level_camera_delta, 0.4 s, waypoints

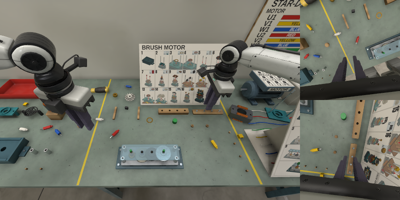R 269 461 384, 2 100 0, 0 0 100, 22. L -219 383 231, 0 100 0, 97 0 -25, 22. Base. Head 0 48. Camera 534, 0 74 67, 100 0 0

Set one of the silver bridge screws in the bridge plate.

R543519512501500502500 L500500500500500500500
